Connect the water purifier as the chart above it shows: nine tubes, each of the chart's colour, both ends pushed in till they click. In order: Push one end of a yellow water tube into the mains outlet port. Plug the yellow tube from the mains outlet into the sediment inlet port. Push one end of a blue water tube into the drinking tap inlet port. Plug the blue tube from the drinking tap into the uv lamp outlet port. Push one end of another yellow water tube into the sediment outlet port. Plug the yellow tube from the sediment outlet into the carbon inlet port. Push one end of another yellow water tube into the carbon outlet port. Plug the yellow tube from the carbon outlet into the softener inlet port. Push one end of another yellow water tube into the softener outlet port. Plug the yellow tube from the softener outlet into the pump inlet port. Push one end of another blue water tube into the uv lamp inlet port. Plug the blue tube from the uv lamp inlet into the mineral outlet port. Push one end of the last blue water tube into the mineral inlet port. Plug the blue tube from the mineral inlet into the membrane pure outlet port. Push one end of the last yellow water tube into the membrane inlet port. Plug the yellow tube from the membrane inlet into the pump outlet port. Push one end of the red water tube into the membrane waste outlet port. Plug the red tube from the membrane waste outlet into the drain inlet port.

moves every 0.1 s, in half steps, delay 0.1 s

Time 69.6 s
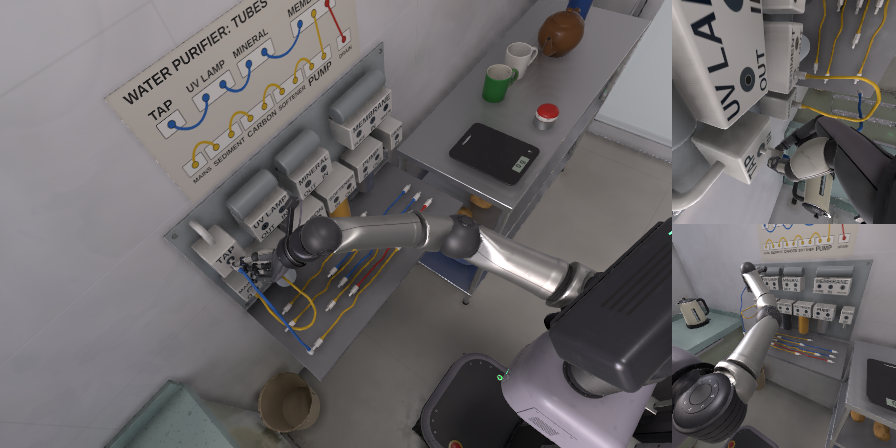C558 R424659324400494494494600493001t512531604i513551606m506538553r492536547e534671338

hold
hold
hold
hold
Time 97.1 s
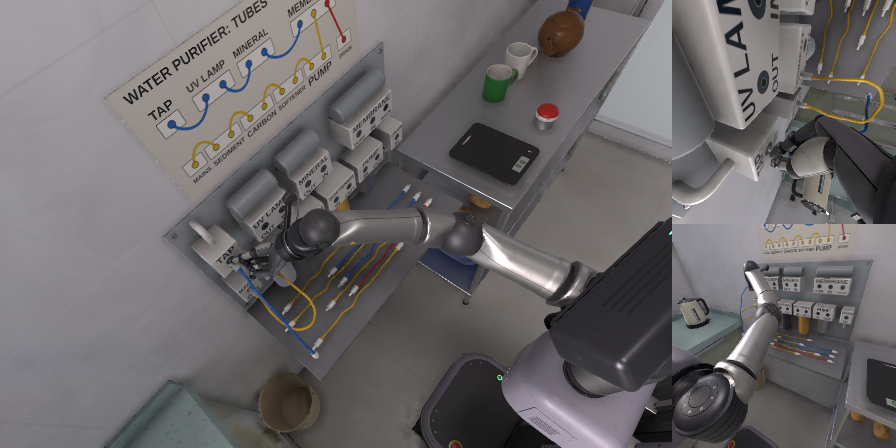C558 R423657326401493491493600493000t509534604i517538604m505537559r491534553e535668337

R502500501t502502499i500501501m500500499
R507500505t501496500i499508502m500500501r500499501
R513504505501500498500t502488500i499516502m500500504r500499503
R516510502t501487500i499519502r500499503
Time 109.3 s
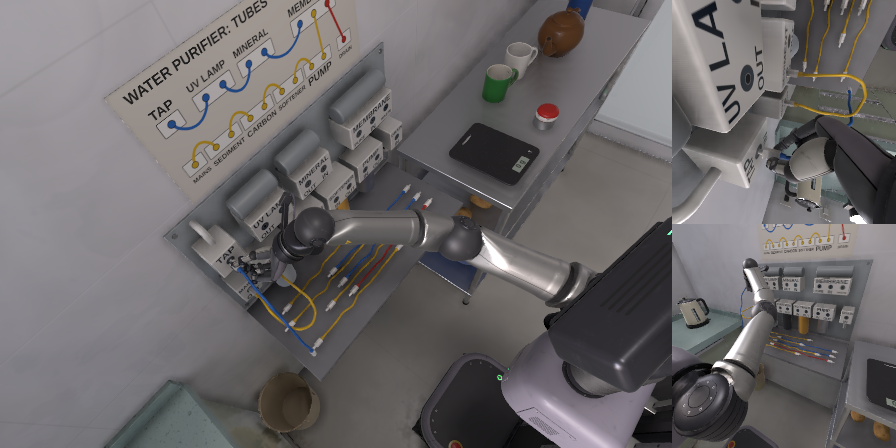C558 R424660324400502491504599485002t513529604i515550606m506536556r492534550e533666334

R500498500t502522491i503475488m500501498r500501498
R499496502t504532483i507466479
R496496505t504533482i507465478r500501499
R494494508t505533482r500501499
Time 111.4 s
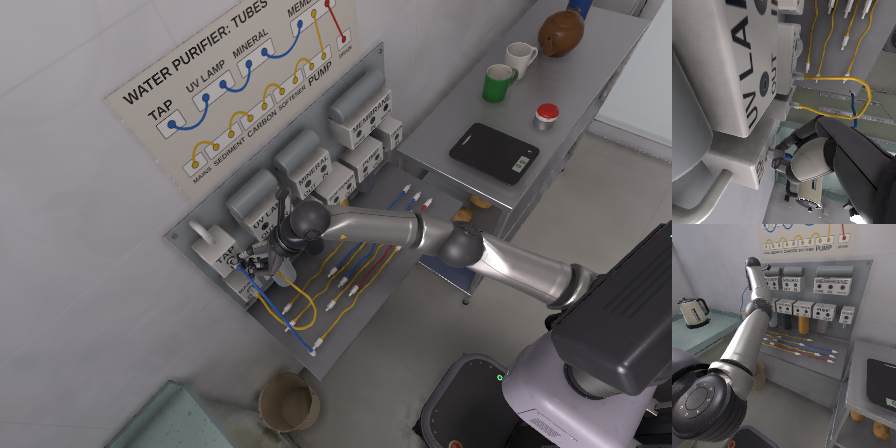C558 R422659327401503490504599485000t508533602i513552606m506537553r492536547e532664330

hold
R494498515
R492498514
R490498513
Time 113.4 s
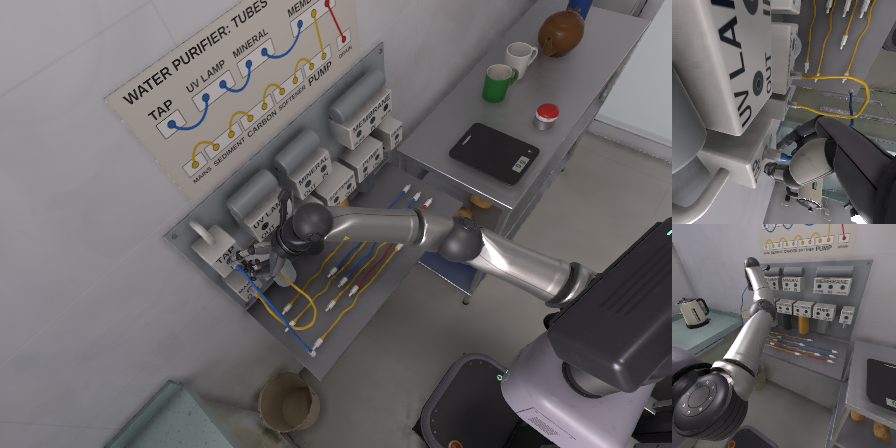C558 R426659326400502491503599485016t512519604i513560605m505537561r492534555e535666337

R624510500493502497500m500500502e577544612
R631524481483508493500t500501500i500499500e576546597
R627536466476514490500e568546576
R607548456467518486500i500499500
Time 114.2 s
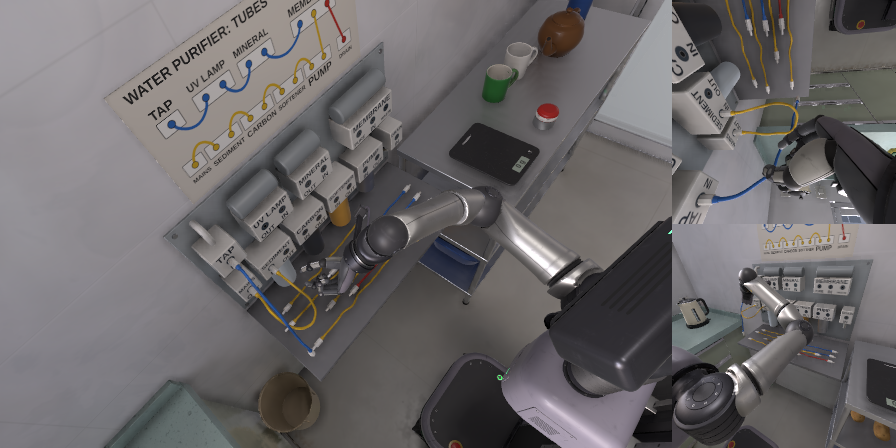C558 R459672318401512505509590457016t513519604i513560605m506536562r492534556e553680360

R560562449458524482500
R555560451459524483500
R547560455458524482500
R533560457458524482500e503546499
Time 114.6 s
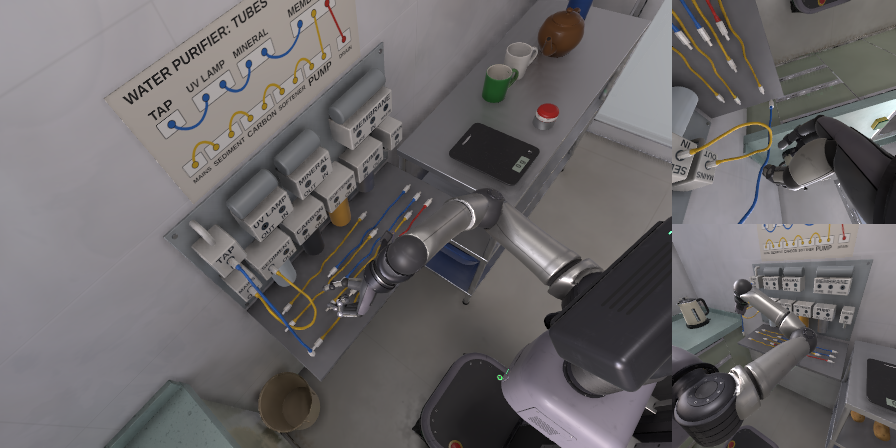C558 R469682311404524514510576436016t513519604i513560605m506536562r492534556e555686362

R522560464458522482500e500546496
R509558469459522483500e497550492
R498558473459524483500
R490558476459524483500
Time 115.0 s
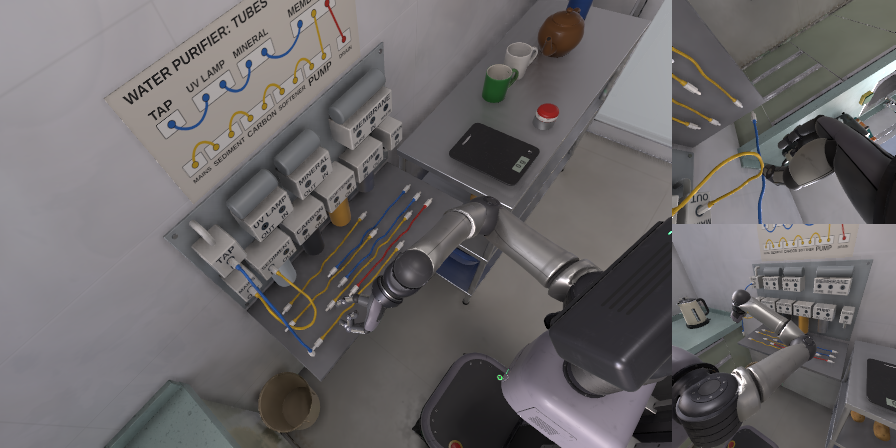C558 R471692306409538519507558419016t513519604i513560605m506536562r492534556e555693361

R485558479459524483500
R483560478459524483500
R482558480459524485500
R482560480459524485500
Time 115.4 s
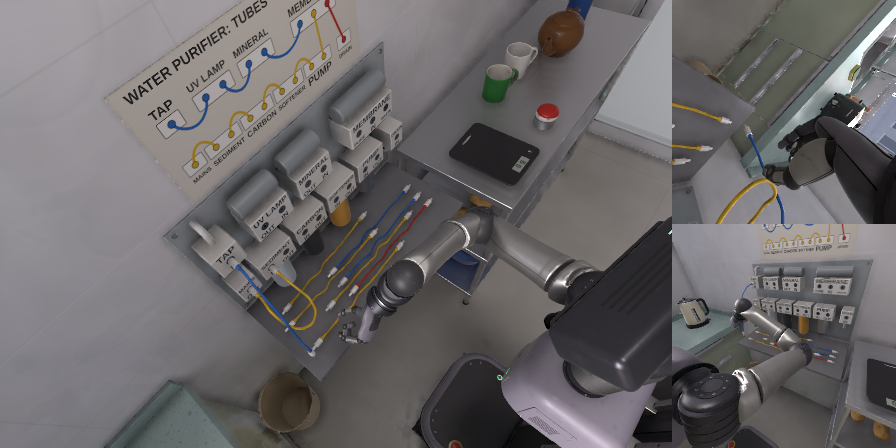C558 R469703303417551521499538407016t513519604i513560605m506536562r492534556e554701358

R484558480459524485500
R482560482459524485500
R479560483459524483500
R474560485459524483500
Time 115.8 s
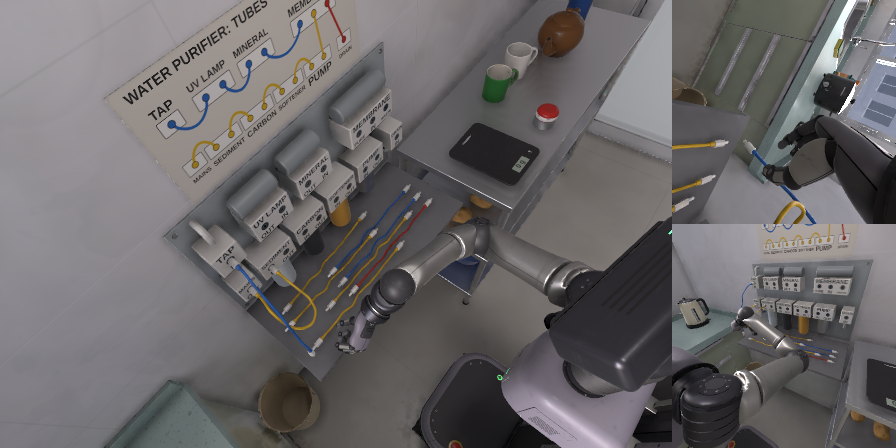C558 R466713300425563519489516402016t513519604i513560605m506536562r492534556e554709355

R469560487459524483500
R456562492459524485500e493550465
R447562497460522486500
R457546499472516490500
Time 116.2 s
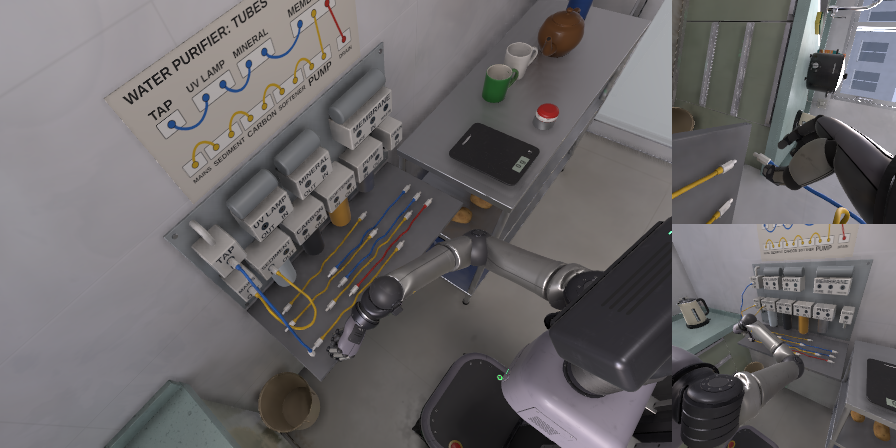C558 R460723298433574513476495403016t513519604i513560605m506536562r492534556e553716350

hold
hold
hold
hold
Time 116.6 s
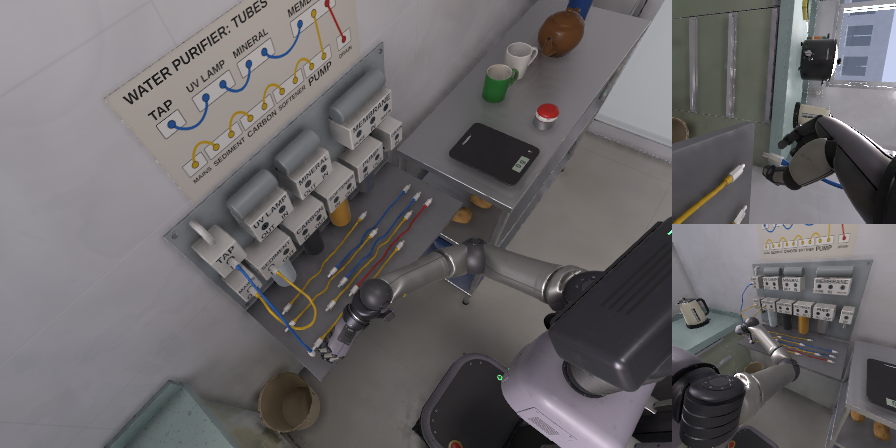C558 R457727298436576510472489405016t513519604i513560605m506536562r492534556e553718348

R478504491502500496500
R457508484503502493500
R443510485504502491500
R446508490
R465504496502500496500
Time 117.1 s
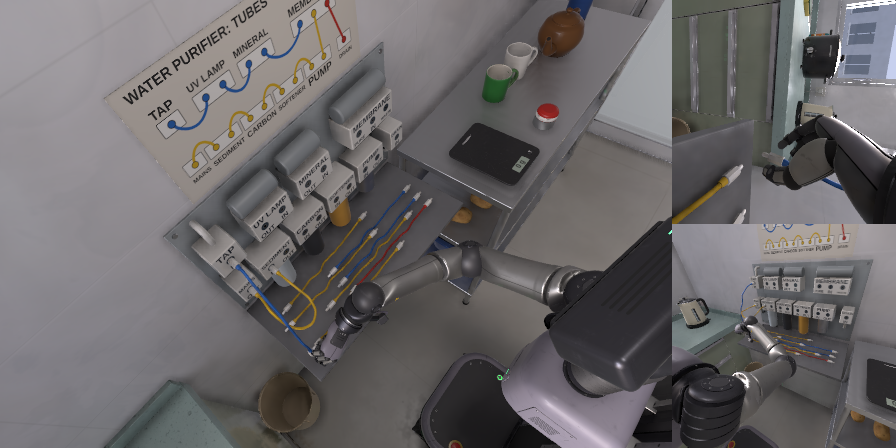C558 R451728297439578511471491405016t513519604i513560605m506536562r492534556e546715343

R481502499
hold
hold
hold
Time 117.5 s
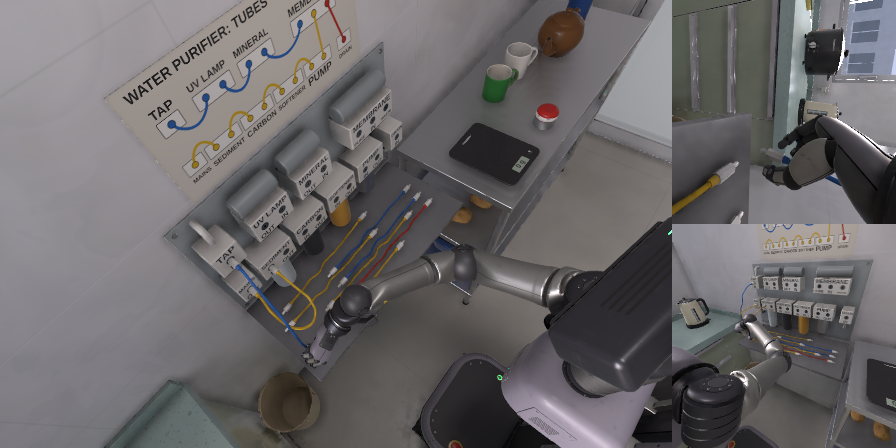C558 R447729296439579512471492405016t513519604i513560605m506536562r492534556e544714342

hold
Rt500504500i500496500
hold
Rt500504500i500495500
Rt500504500i500495500
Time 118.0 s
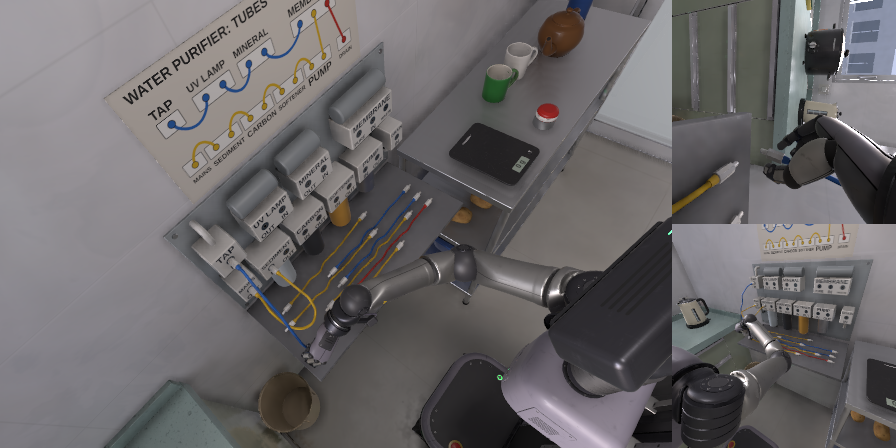C558 R447729296439579512471492405012t513522604i513556605m506536562r492534556e544714342

Ri500495500
Rt500503500i501495500
Rt500503500i501495500
Rt500504500i501495500
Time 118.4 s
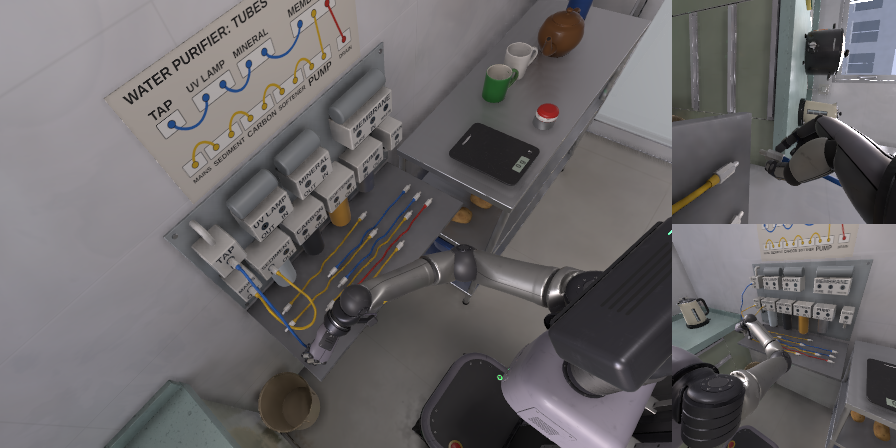C558 R447729296439579512471492405006t513526604i513551605m506536563r492534556e544714342

Rt500502499i500497499r500500499
Rt501507498i501493497m500500498r500500498
Rt501512496i502488495m500500497r500500497
Rt501514496i502487495
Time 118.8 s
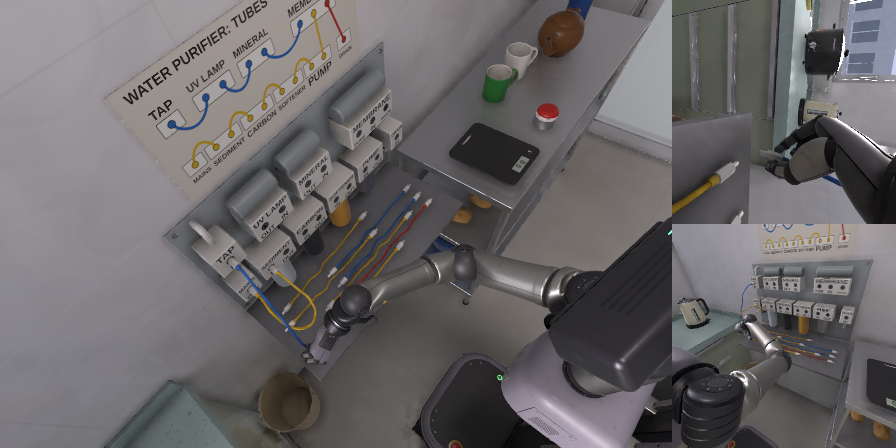C558 R447729297439579512471492405004t513526604i513549605m506537562r492534555e544714342

Rm500500497r500500498
Rm500500497r500500498
Rr500500498
Rm500500497r500500498
hold
Rm500500497r500500498
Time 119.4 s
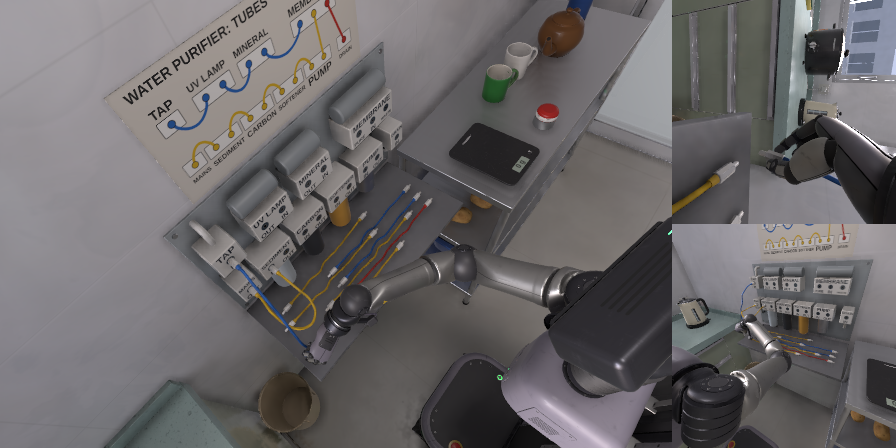C558 R447729297439579512471492405003t513527604i513549605m506537556r492534550e544714342

R505494498
R522474490506498502500
R541448485509494504500m500501498r500501498
R559428488517490507500
R568416498522488509500
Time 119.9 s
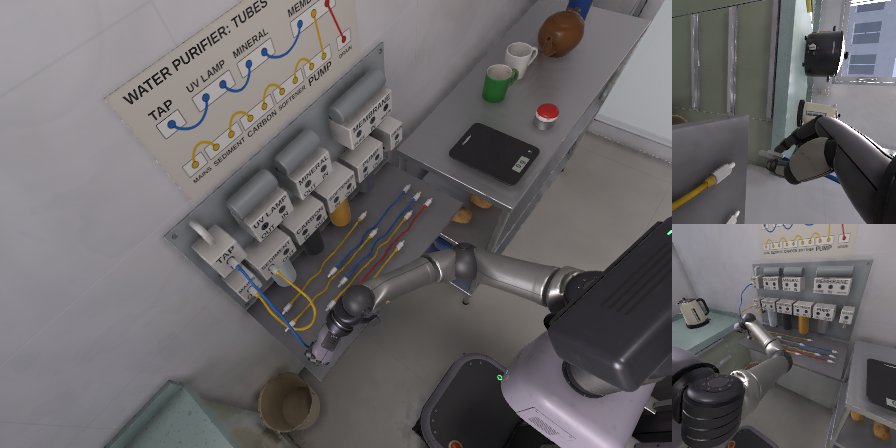C558 R451724295438577513473494404003t513527604i513549605m506537553r492535548e545712345

R574410520530484512500e524462547
R577404539535480515500r500501499
R577404554539476516500
R575406564542474518500
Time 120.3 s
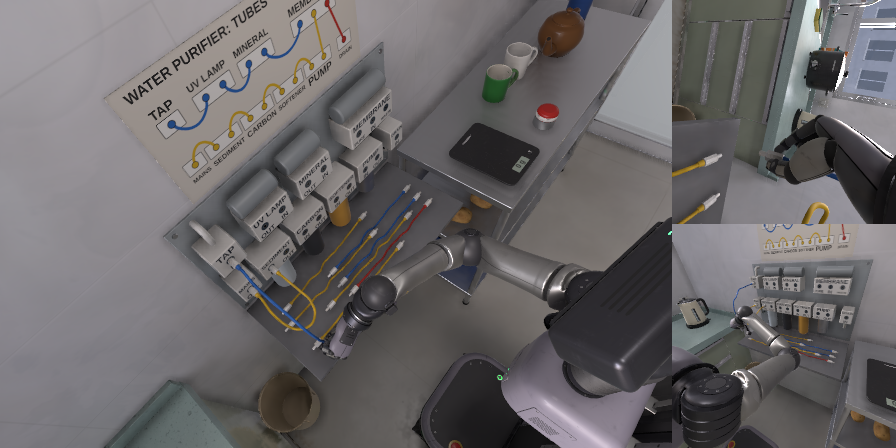C558 R463709299431570519482508402003t512527604i513549605m506538553r492535547e550706353

R571410569543474516500
R565412568543474516500
R553420565543474516500
R538426559544474519500e535456530
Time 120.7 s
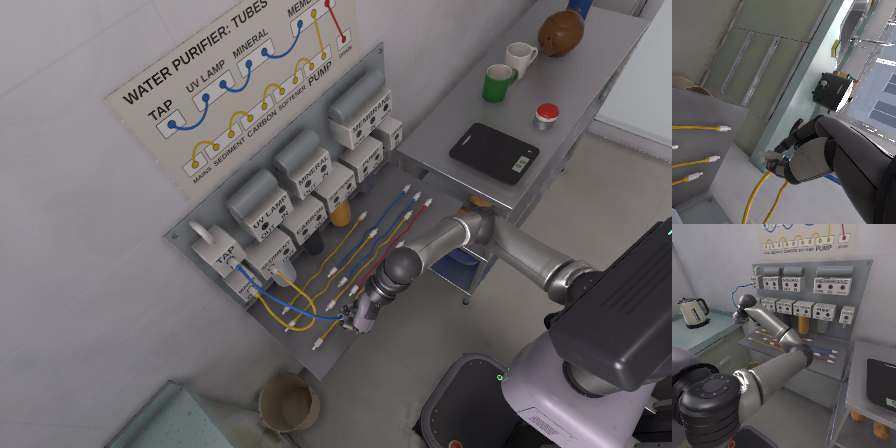C558 R474695310422557523494530405003t512527604i513549605m506538553r492536547e558696362

R519436549542476518500e519464517
R500444541542476518500
R483452534542476518500
R474458530542476518500
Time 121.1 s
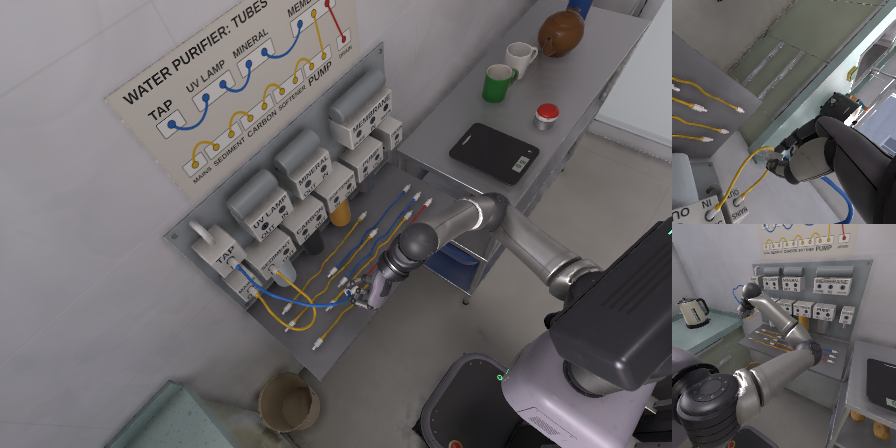C558 R476684319413543524502552414003t512527604i513549605m506538553r492536547e560691364

R470462526542476518500
R468462525542476518500
R466462525544476519500
R465462527544476519500
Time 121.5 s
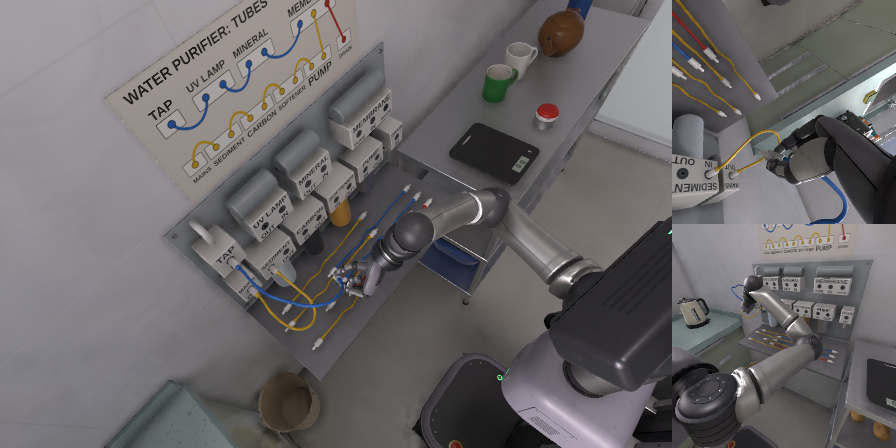C558 R471677323406528520507571430003t512527604i513549605m506538553r492536547e559686364

R465462527544476519500
R467462527542476518500
R468462525542474518500t502513495
R465462527542474518500
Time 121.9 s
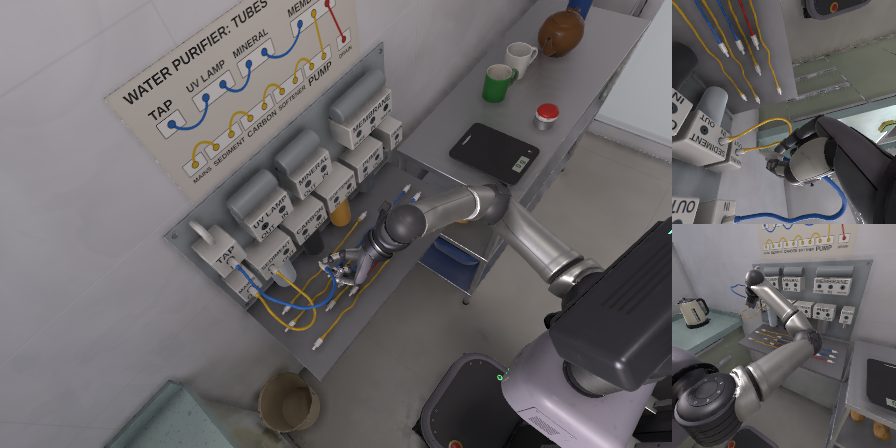C558 R465671328402515512507586450003t512527604i513549605m506538553r492536547e558682363

R461462527542474518500
R454462528542476520500
R440464534542476520500e476488484
R428466537542476520500
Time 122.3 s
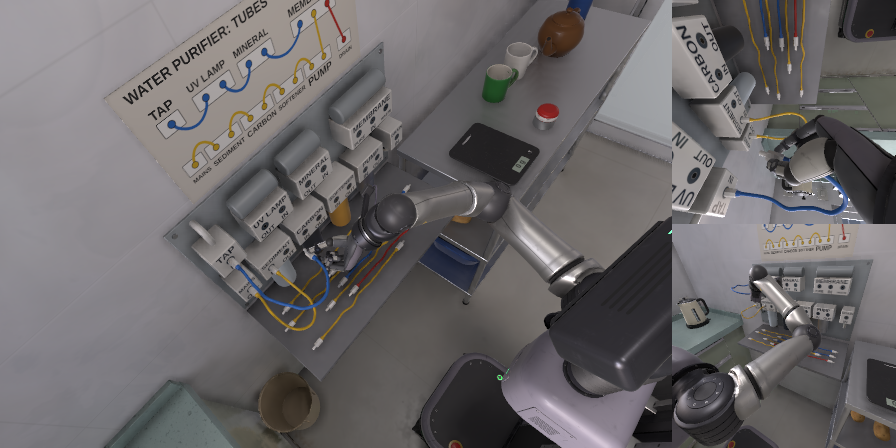C558 R458664332400503499503596473003t512528604i513549605m506538553r492536547e556679362

R423474539533482514500
R428482537524488510500
R452492526513494505500
hold
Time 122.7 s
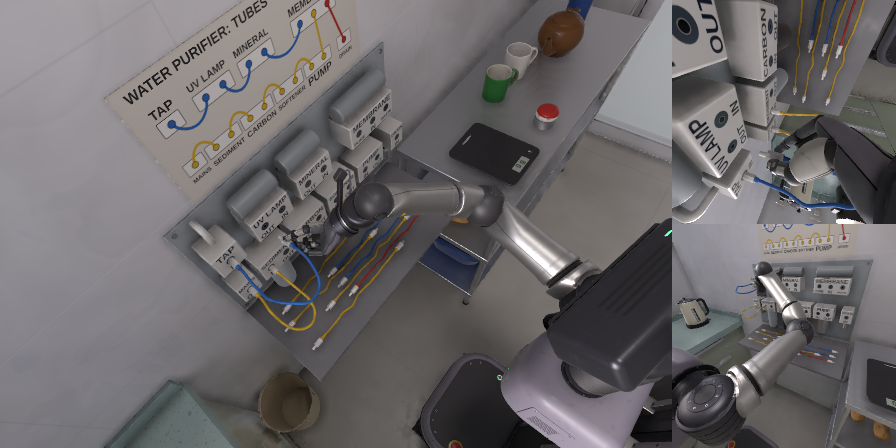C558 R446660338401496489498599490003t512528604i513549605m506538553r492536547e550676358

hold
hold
R499498497
hold
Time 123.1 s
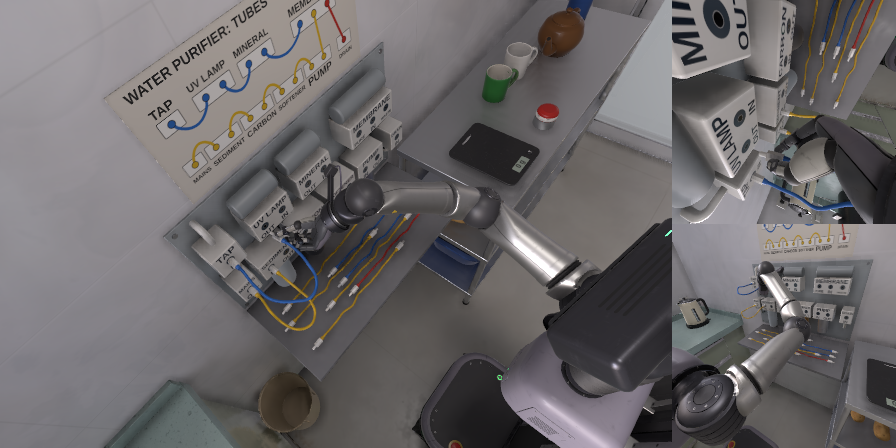C558 R445660340401496488497600492003t512528604i513549605m506538553r492536547e550676357

hold
Rt503513496
hold
hold
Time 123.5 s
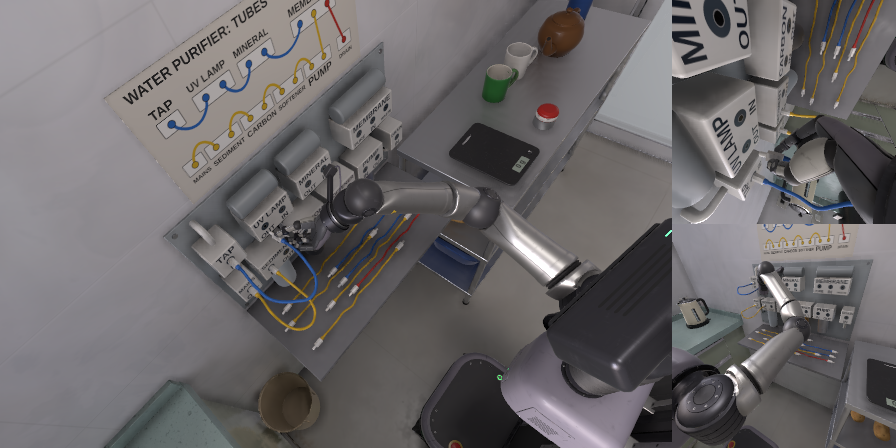C558 R444660340401496488497600491003t512528604i513549605m506538553r492536547e550676357

hold
hold
hold
hold
hold
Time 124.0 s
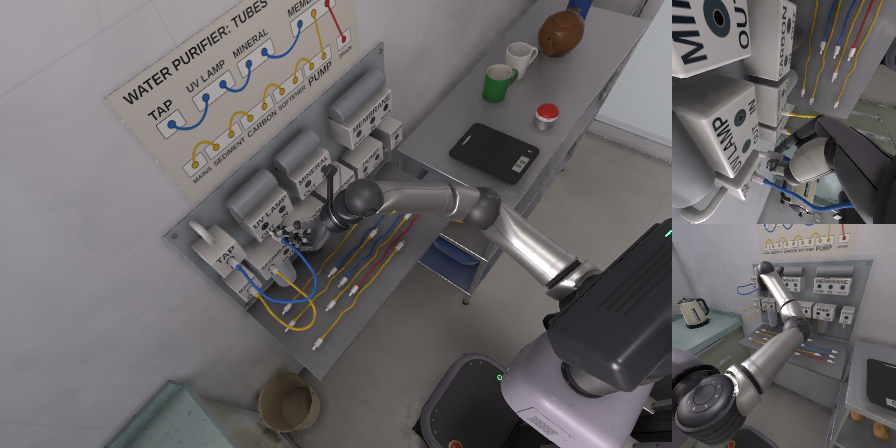C558 R444660340401496488497600491003t512528604i513549605m506538553r492536547e550676357

hold
hold
hold
hold
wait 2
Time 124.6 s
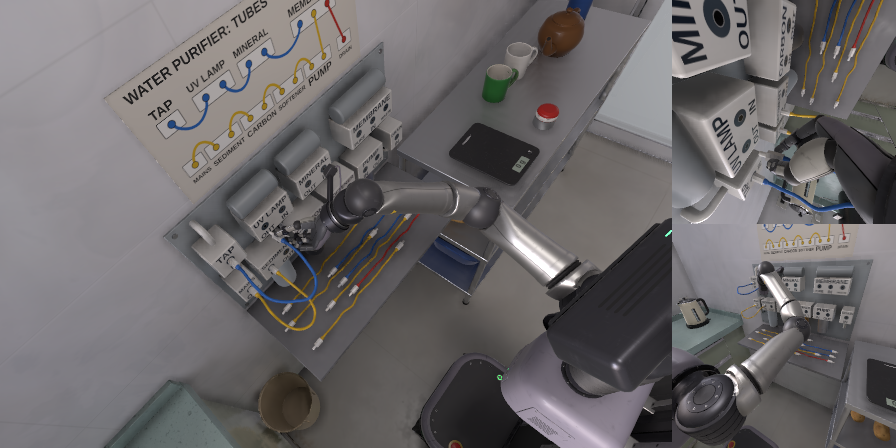C558 R444660340401496488497600491003t512528604i513549605m506538553r492536547e550676357

R494500508
R488500519
R484500524
R482498518
